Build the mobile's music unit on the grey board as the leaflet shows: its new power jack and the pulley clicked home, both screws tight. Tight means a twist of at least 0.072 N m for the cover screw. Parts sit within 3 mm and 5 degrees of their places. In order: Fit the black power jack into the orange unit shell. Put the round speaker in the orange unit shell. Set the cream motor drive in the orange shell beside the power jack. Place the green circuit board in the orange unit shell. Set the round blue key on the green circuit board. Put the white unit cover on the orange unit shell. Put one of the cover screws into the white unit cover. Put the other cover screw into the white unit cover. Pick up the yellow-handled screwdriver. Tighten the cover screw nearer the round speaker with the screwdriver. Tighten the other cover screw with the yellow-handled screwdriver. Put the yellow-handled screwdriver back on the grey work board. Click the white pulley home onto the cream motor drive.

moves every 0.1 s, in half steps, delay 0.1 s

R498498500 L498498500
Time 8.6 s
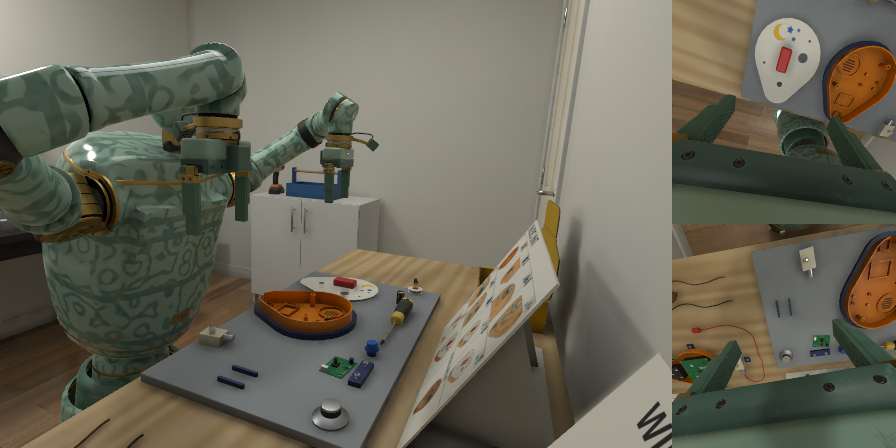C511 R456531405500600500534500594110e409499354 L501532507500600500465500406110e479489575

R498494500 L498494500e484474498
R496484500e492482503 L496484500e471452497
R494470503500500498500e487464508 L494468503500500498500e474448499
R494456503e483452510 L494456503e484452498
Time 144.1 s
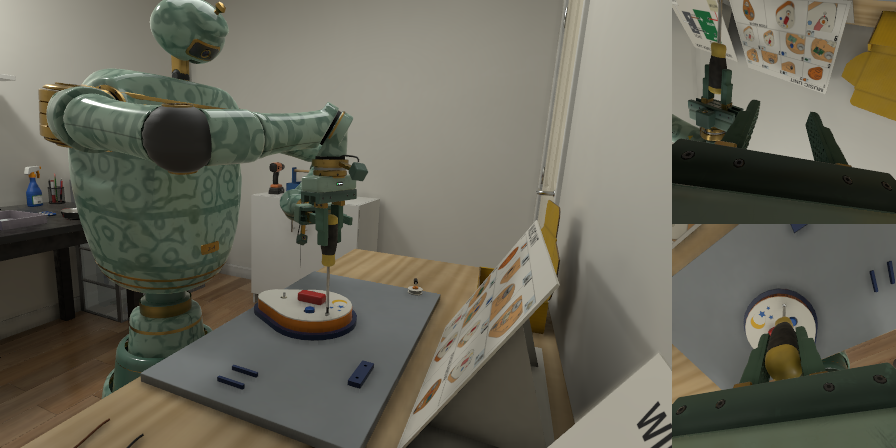C511 R498545443503600499427501431029e447497391 L504544492558505419581500558056e491507598

R493504503502620504500e503468501
R493504503502618504500
R494504505502616504500
R495504504504618503500
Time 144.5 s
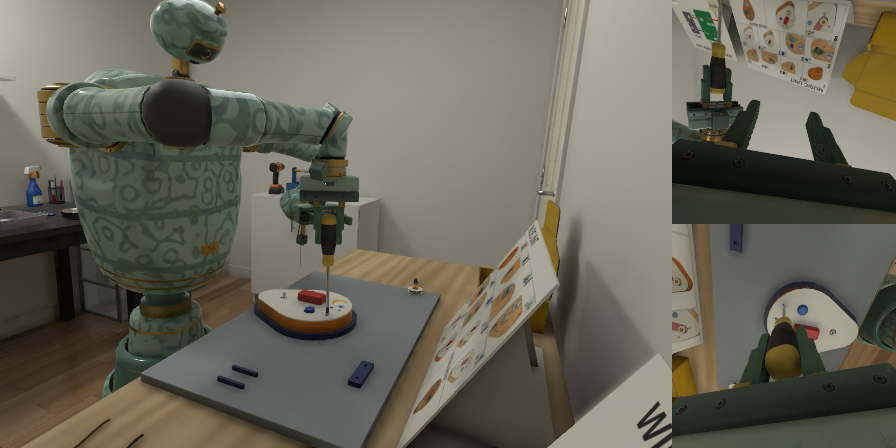C511 R498545443502600498400502500029e447489391 L504544492558505419581500558056e491507598

R496504506504618503500
R496504506504618503500
R496504506503618501500
R498504505503618501500
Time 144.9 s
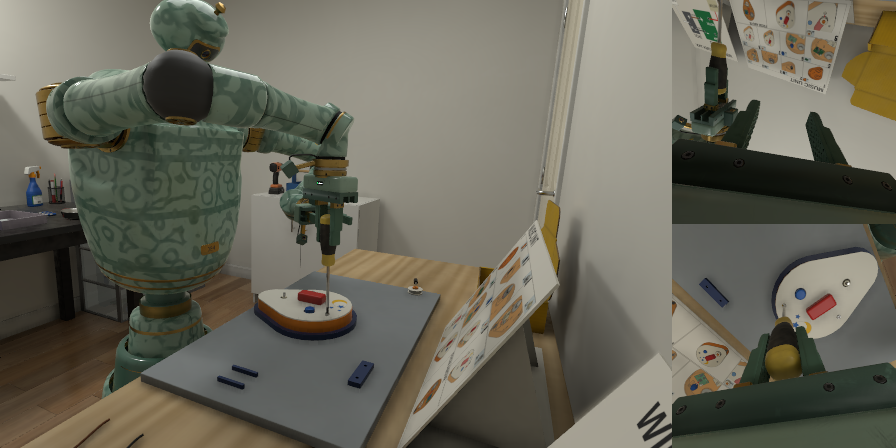C511 R498545443501600498443502582029e448481392 L504544492558505419581500558056e491507598

R500504504504618500500
R500504504504618500500
R500504504504618500500
R501502502503610501500
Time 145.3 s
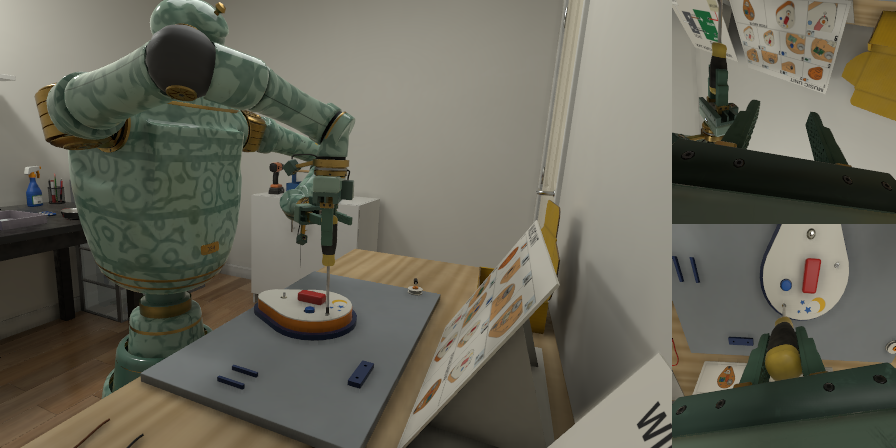C511 R498545444500600499525501597029e448473395 L504544492558505419581500558056e491507598

R501496502503572501500
R499488503503520501500
R496486502503458501500
R496492500500410500500
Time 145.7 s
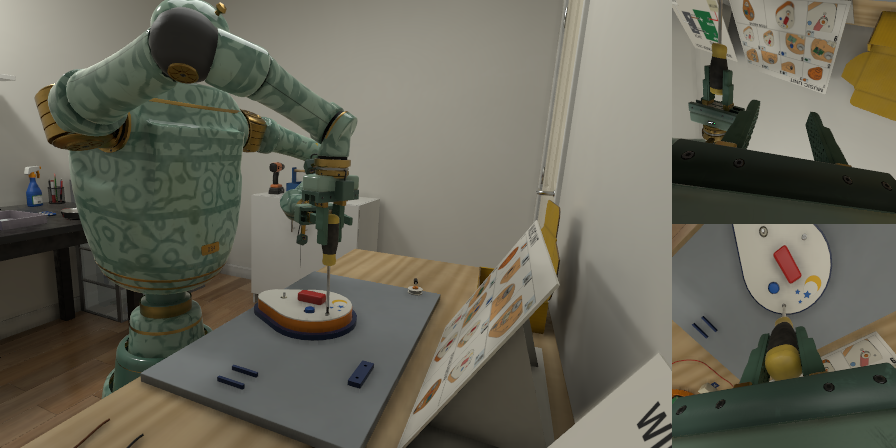C511 R498545444500600500569500572029e448468397 L505544492558505419581500558056e491507598

R496500497500388500500
R497500499500384500500
R497498499498384501500
R497498499498384501500
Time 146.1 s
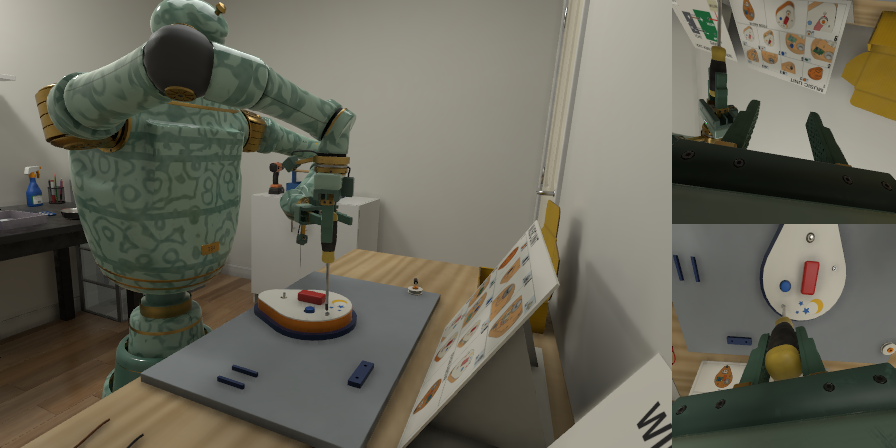C511 R498544444499600500501500600029e447475393 L504544492558505419581500558056e491507598

R498500496498384501500
R500500496500384500500
R500500496500384500500
R499498498500384500500
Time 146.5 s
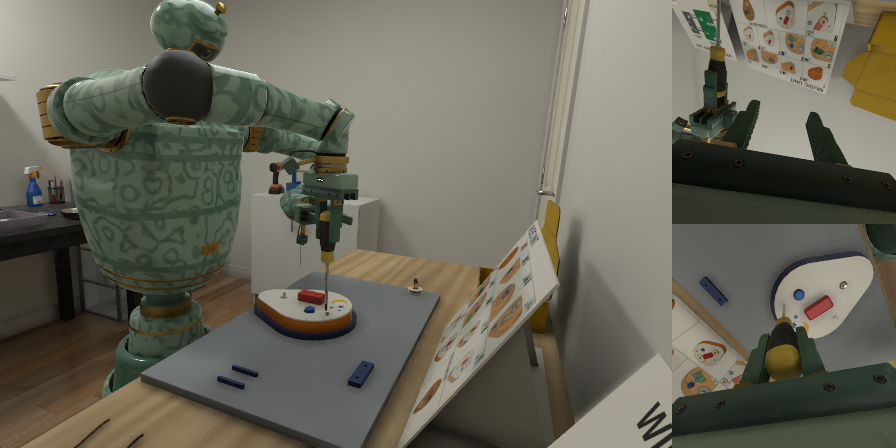C511 R497544443500600499425500566029e447483391 L504544492558505419581500558056e491507598

R500498500498384501500
R502500499498384501500
R502500499500384500500
R502500499500384500500
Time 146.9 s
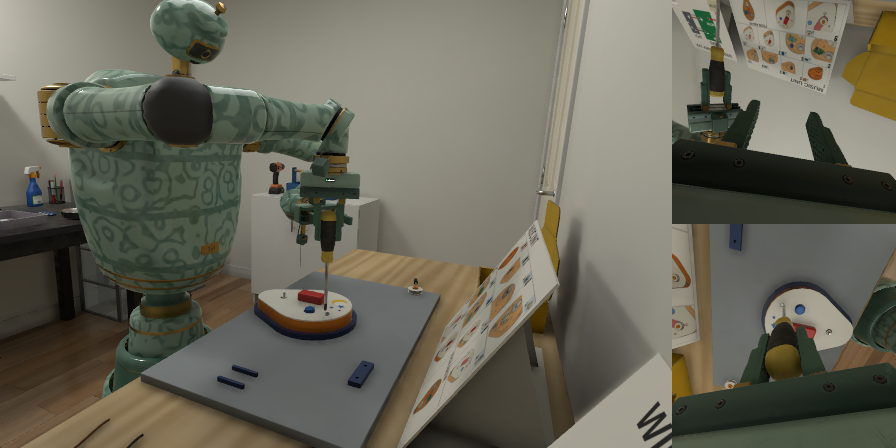C511 R498544443500600499401500487029e448491391 L504544492558505419581500558056e491507598

R502500499500384500500e501542506
R503500501498384501500
R503498501498384501500
R503498501500384500500e501542511
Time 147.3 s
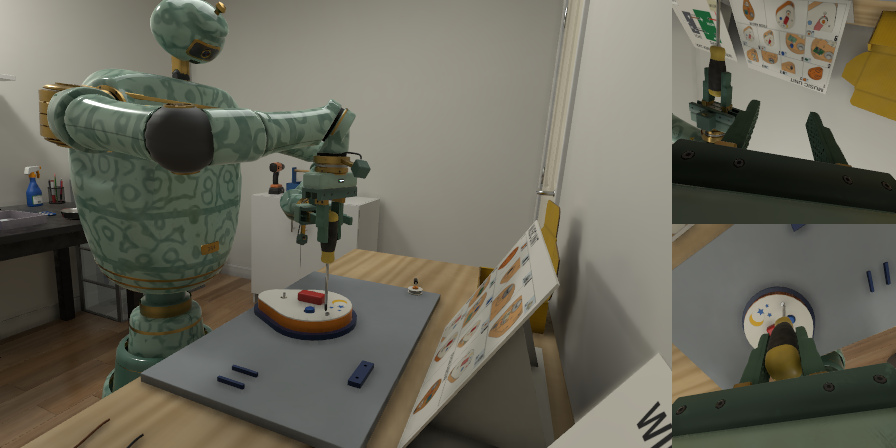C511 R498544443501600499446500416029e448499392 L504544492558505419581500558056e491507598

R501500502500384500500
R501500502500384500500
R500500504500384500500
R499504503500392500500
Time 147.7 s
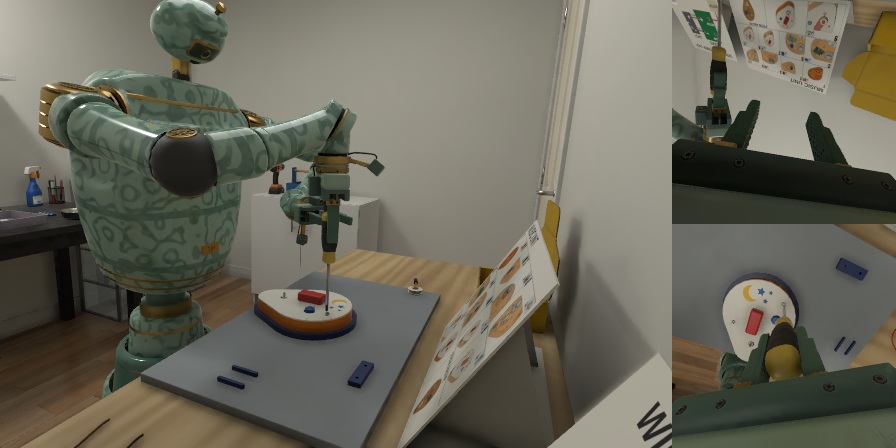C511 R499544443501600500528500404029e448507394 L504544492558505419581500558056e491507598

R499510503500432500500e499518507
R498512501
R500508500
hold
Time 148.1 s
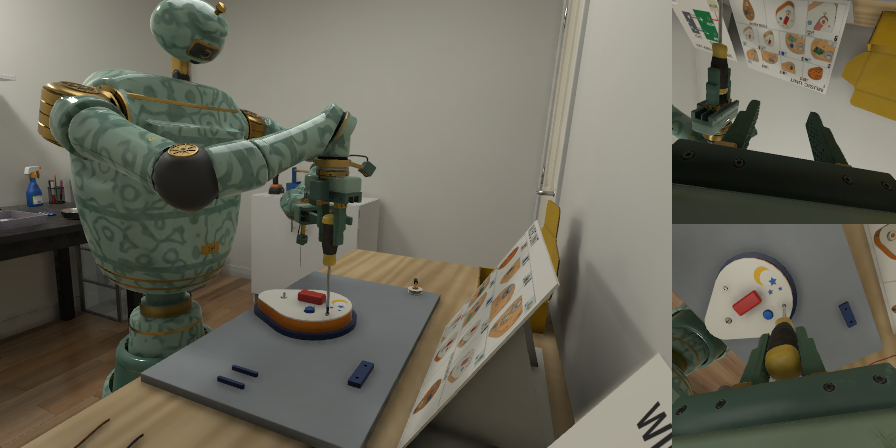C511 R499545443501600501572500431029e447512396 L504544492558505419581500558056e491507598

R500504500498500501500
hold
hold
R497504499500548500500
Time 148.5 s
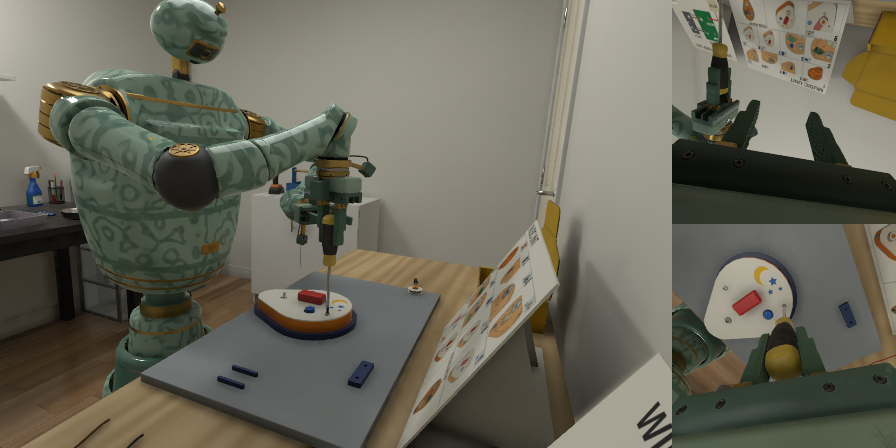C511 R499545443501600500572500431029e448512396 L504544492558505419581500558056e491507598

R497504499500596500500
R496504497500618500500e499468485
R496504497500618500500
R496504497501618502500
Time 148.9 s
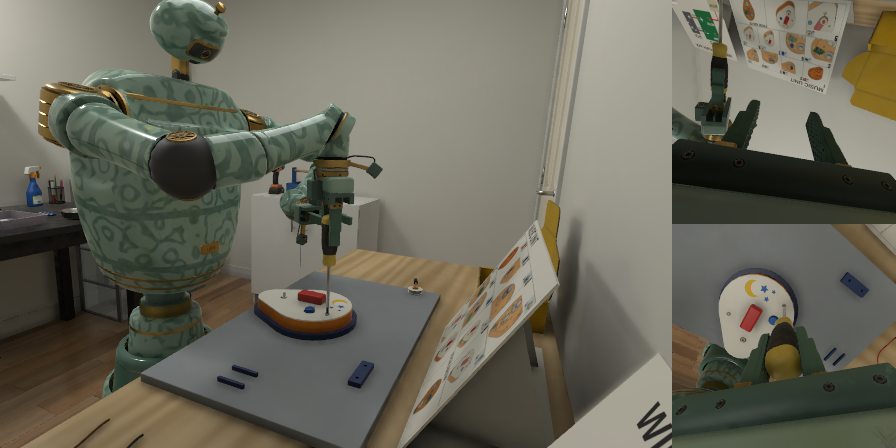C511 R499545443502600500526499403029e447507394 L504544492558505419581500558056e491507598

R495504498501618502500
R493504499501620502500
R494504501501620502500
R494504501501618502500e502466499
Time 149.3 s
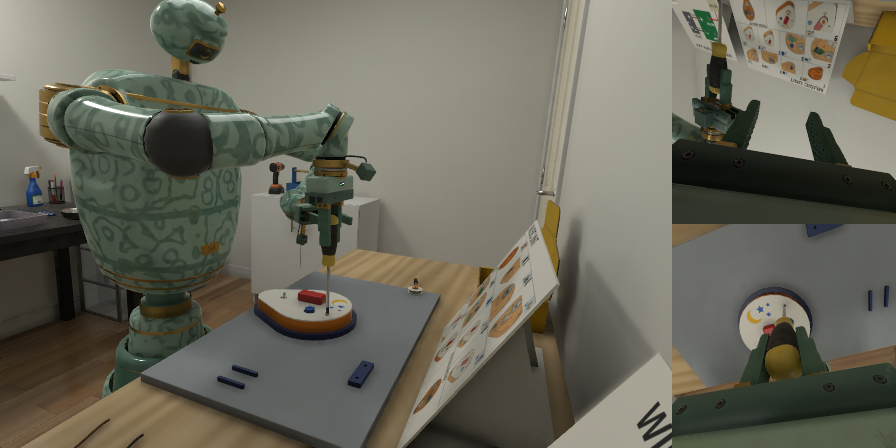C511 R499545443502600499443501418029e447499391 L504544492558505419581500558056e491507598

R495504503502618504500
R495504503504618503500
R493504503504618503500
R494504505503618501500
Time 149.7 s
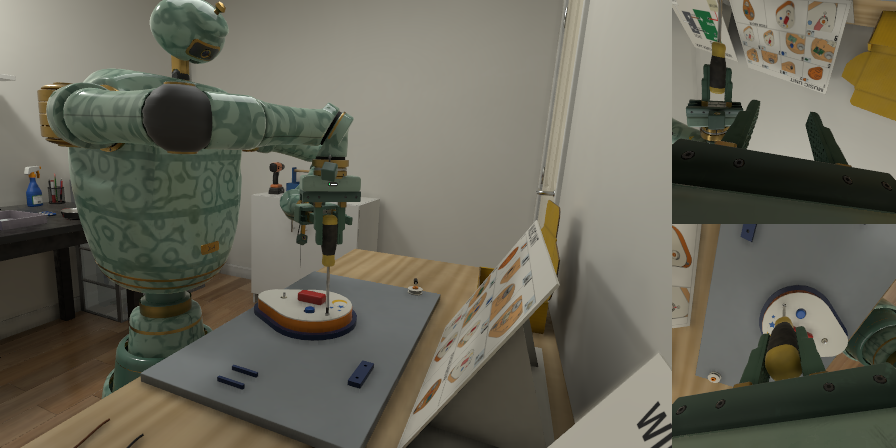C511 R498545443502600498401502489029e447491391 L504544492558505419581500558056e491507598

R496504506504618503500
R496504506504618503500
R496504506504618503500
R498504505504618503500
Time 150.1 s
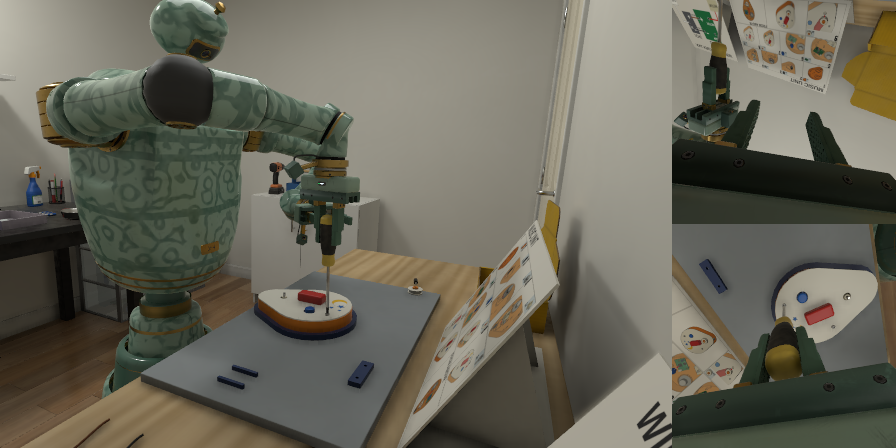C511 R498545443501600498427502568029e448482392 L504544492558505419581500558056e491507598

R498504505505616502500
R498504505504618500500
R498504505504618500500
R500504504504618500500
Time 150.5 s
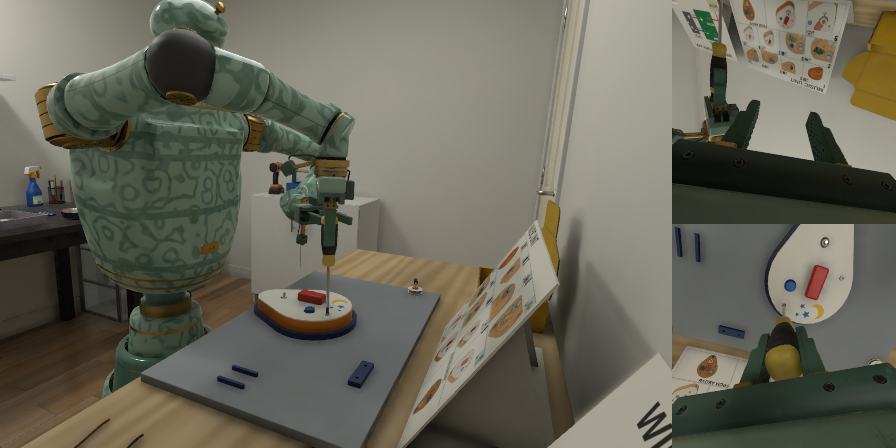C511 R498545444500600499493501600029e448474395 L504544492558505419581500558056e491507598

R502502504504610500500
R500496504503570501500
R499488503503520501500
R496486502503458501500
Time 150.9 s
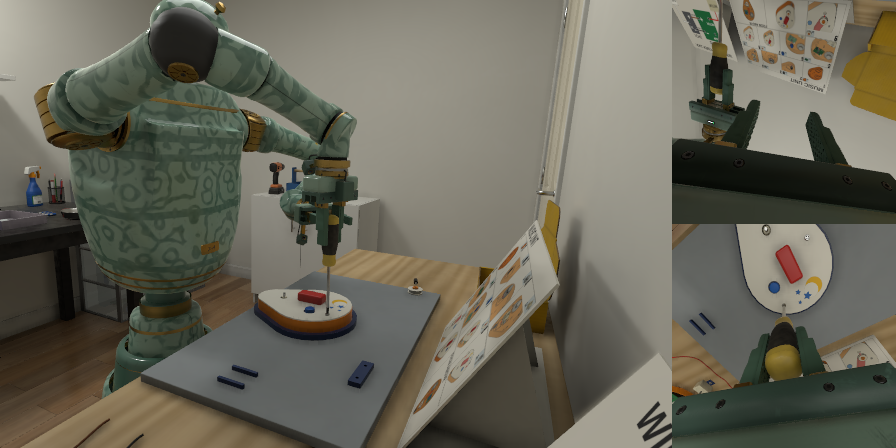C511 R498545444500600499569501572029e448467398 L504544492558505419581500558056e491507598

R496492500503410501500
R496498497500388500500
R499500498500384500500
R497500499498384501500
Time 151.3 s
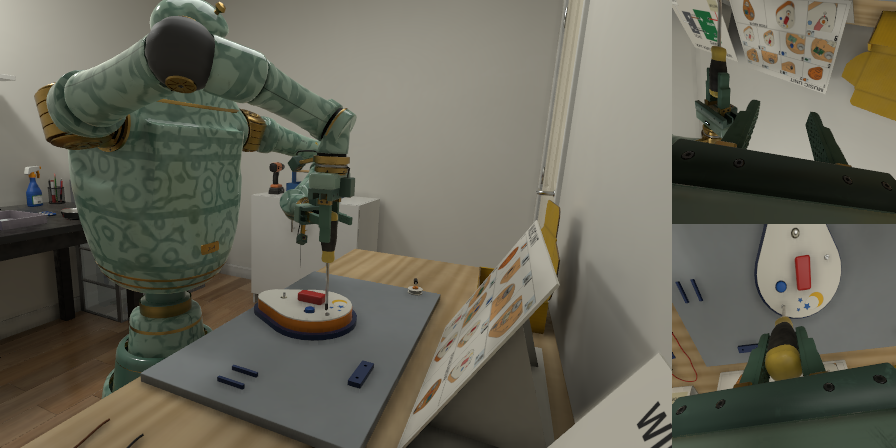C511 R498544444499600501533500594029e447472395 L504544492558505419581500558056e491507598

R496500497498384501500
R497498499500384500500
R499498498500386500500
R500500496498384501500
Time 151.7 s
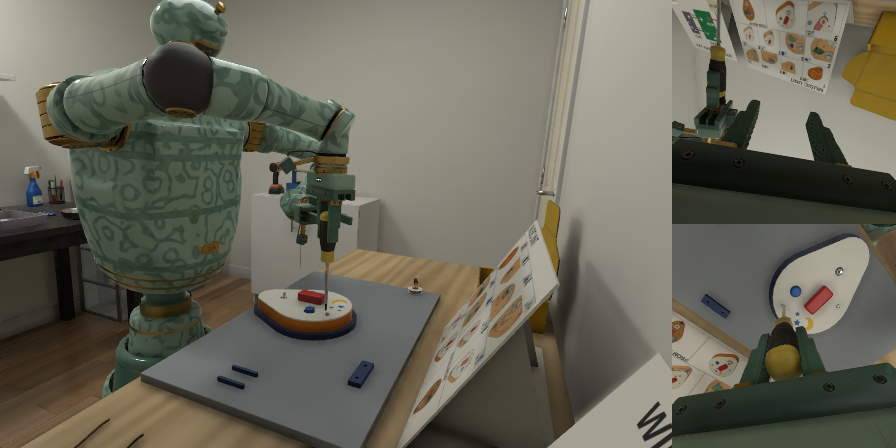C511 R497544444499600500441500581029e448480392 L504544492558505419581500558056e491507598

R500500496498384501500
R501500497500384500500
R502500499500384500500
R502500499500384500500
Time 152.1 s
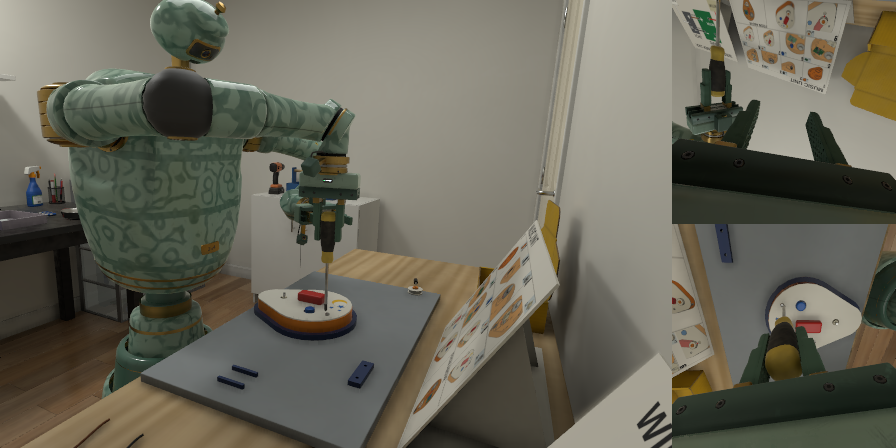C511 R498544443500600499400500508029e447488391 L504544492558505419581500558056e491507598

R502498499500384500500
R502498499500384500500e500544504
R503500501497384499500
R503500501497384499500
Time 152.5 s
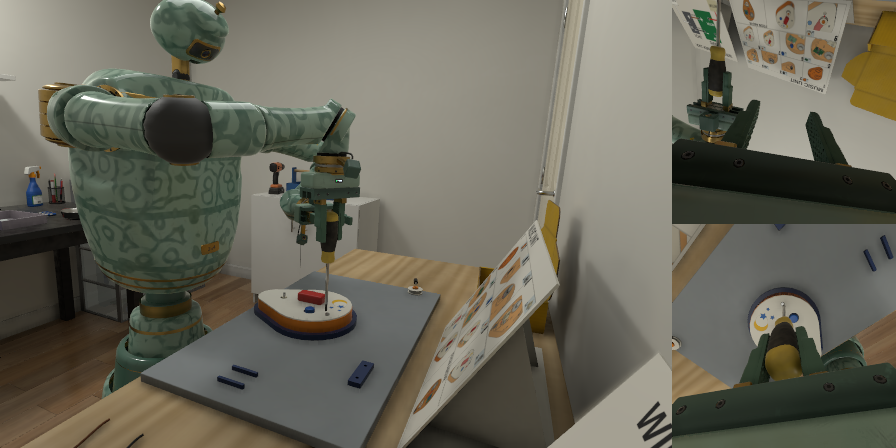C511 R498544443500600499422500438029e447497391 L504544492558505419581500558056e491507598

R501498502500384500500
R501500502501384502500
R502500504498384501500e501542517
R500502504498384501500
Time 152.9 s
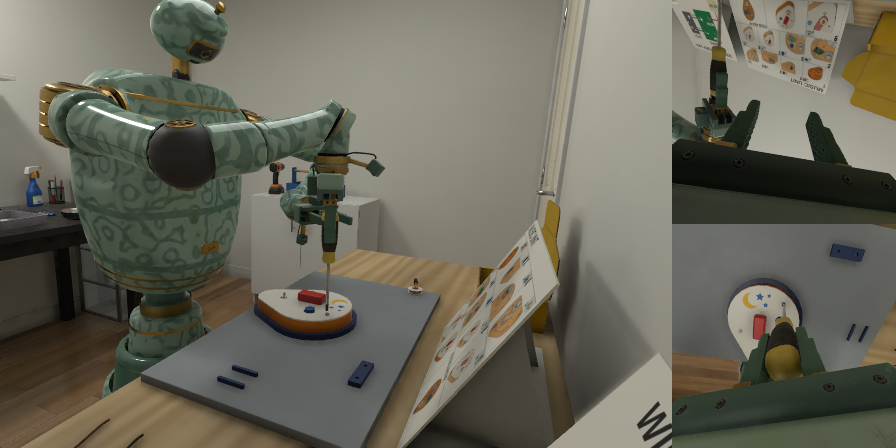C511 R499544443501600500496500400029e447505393 L504544492558505419581500558056e491507598

R500504504500392500500
R499508503500432500500e499518507
R498512501500476500500e497504499
R499508498
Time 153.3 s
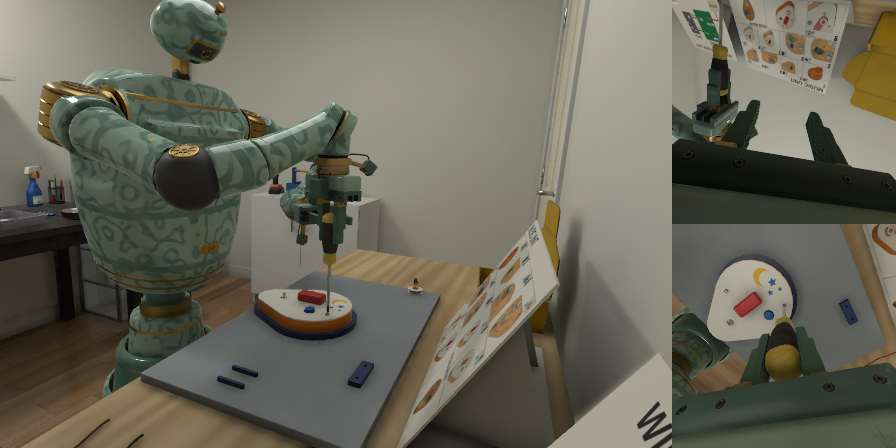C511 R499544444501600500569500428029e448512396 L504544492558505419581500558056e491507598

hold
R500504500500500500500
hold
R498504501500508500500
